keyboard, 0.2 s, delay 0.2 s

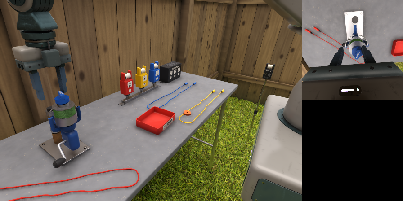R -257 209 457, 0 100 1, 60 0 80, 50. Camera 1181, 1 45 89, 100 -2 0

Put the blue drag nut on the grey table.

> d5 f1 w4
